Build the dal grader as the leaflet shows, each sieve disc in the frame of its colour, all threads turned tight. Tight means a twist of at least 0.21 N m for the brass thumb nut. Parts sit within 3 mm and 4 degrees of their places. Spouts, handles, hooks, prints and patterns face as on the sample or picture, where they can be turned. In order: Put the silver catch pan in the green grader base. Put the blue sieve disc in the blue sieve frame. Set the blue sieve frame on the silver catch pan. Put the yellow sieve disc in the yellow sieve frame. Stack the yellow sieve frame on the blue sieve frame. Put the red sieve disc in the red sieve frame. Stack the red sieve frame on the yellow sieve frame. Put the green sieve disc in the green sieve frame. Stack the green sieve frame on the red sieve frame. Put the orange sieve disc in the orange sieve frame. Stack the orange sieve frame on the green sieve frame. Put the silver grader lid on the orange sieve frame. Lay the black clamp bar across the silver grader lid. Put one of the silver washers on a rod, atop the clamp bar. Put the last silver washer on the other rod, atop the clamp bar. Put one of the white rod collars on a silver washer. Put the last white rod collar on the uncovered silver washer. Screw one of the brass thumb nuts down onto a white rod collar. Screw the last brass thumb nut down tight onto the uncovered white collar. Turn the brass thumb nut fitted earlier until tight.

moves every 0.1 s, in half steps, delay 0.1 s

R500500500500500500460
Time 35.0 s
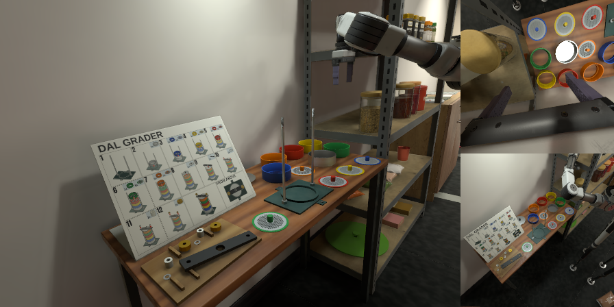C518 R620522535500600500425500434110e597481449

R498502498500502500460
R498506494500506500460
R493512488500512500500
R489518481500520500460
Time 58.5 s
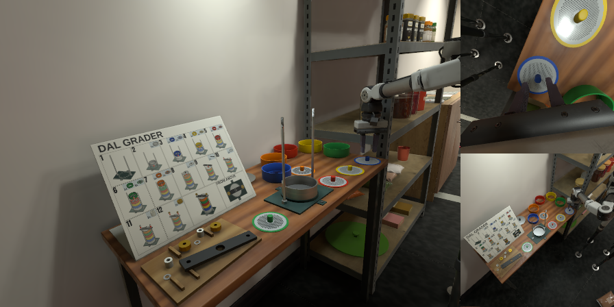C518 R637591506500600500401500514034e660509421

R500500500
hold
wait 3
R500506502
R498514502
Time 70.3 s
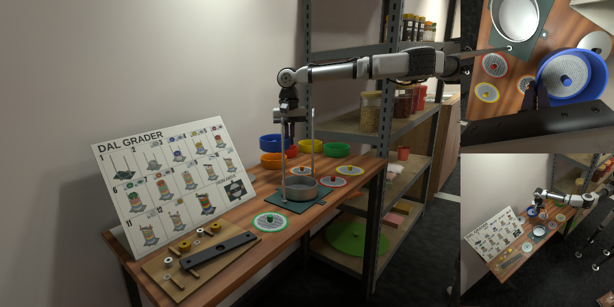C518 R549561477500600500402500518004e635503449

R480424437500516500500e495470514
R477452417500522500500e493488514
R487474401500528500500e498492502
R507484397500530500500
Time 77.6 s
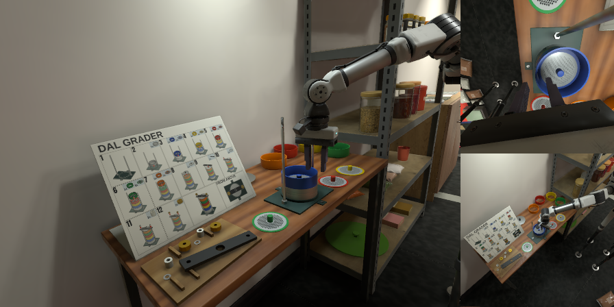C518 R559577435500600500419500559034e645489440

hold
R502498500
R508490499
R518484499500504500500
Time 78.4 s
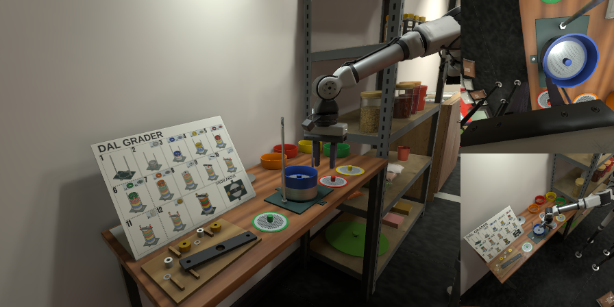C518 R570575436500600500424500565034e657485430

R580522563500530498500e561524446
R571522575500532500500e547530457
R564522582502532500500
R560522586502530498500
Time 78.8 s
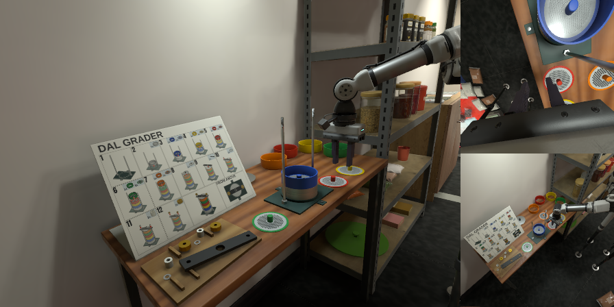C518 R587579450500600499441500581034e668489420

R560522588500530498500
R558520588500530500500e498492504
R554520589502530500500e489490511
R552522589502530498500e481496513
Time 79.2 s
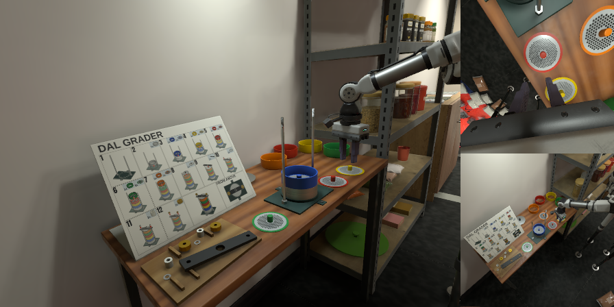C518 R600583469500600499461500592034e668488421

R545528577500526498500
R536532562500520500500
R520530537502512500500
R509524517502506500500
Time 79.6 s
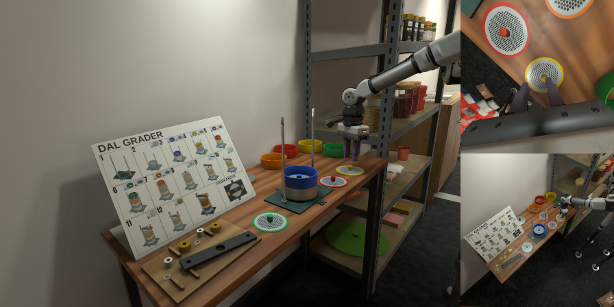C518 R609589484500600500478500598034e663490423

R504514506
R502506502
hold
hold
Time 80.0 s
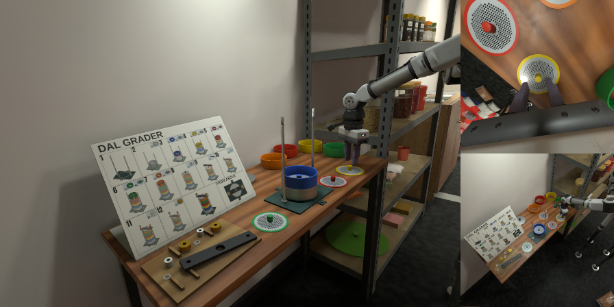C518 R610592485500600500479500598034e662492423

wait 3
R498508500
R498516502
R498524504e486508507
R498530504
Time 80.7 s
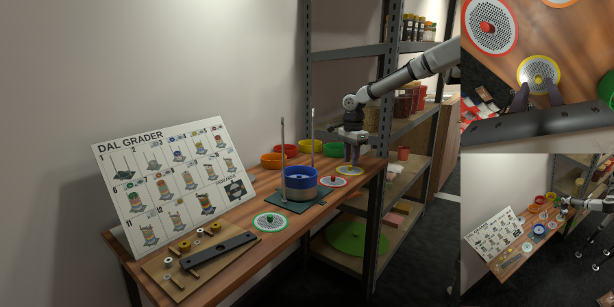C518 R610594485500600500479500598034e661493424

R498528502
R500520500
R500510500
hold
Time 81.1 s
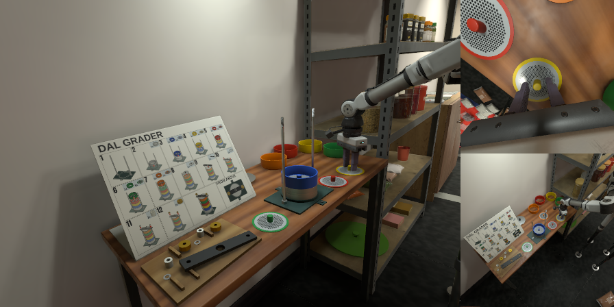C518 R609599486500600500479500598034e659496424

hold
hold
R500500500498500500466
hold
hold
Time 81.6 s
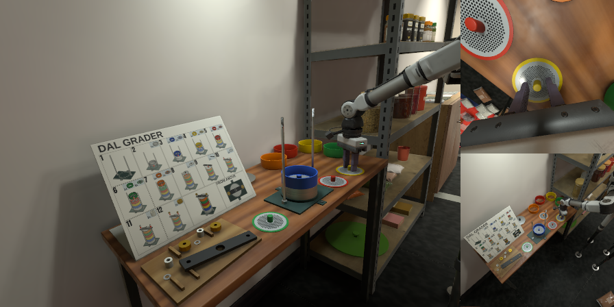C518 R609599486500600499479501598034e659496425

hold
hold
hold
hold
hold
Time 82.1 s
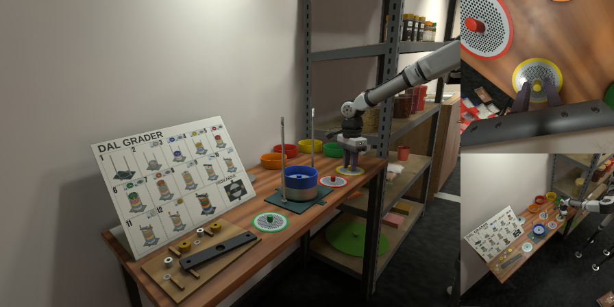C518 R609599486500600499479501598016e659496425

hold
hold
R500494500
R500484500
R500468504
